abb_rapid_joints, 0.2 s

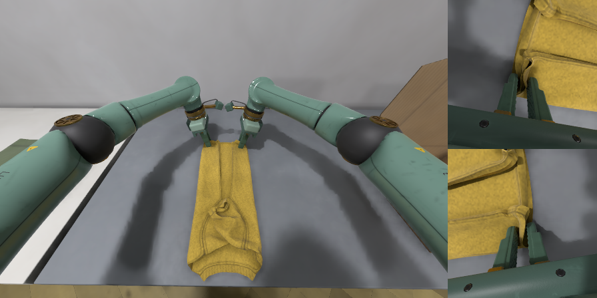R joints 99 11 -86 49 128 -100 -22, 654 -69 17, -8 23 -97, 100 0 -8, 15. L joints 100 9 -87 46 129 -99 -24, 661 62 18, -7 -25 -96, -100 0 7, 15. Torso joints 190. Base. Head 0 45. Camera 217 0 424, 71 0 -71, 0 -100 0
T_ROB_R: MoveAbsJ [99.1,10.8,-86.1,48.9,127.8,-100.4,-21.7], vmax, fine, tool0;
T_ROB_R: g_MoveTo 15.3;
T_ROB_L: MoveAbsJ [99.7,9.1,-87.2,45.6,129.0,-98.5,-24.0], vmax, fine, tool0;
T_ROB_L: g_MoveTo 15.1;
Set_torso [190.1];
Set_base [0.0,0.0,0.0];
Set_head [0.0,45.0];

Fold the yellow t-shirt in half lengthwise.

T_ROB_R: MoveAbsJ [98.8,11.2,-86.2,49.7,127.6,-100.1,-21.5], vmax, fine, tool0;
T_ROB_R: g_MoveTo 10.4;
T_ROB_L: MoveAbsJ [99.7,9.7,-87.2,47.0,128.9,-98.4,-23.3], vmax, fine, tool0;
T_ROB_L: g_MoveTo 11.1;
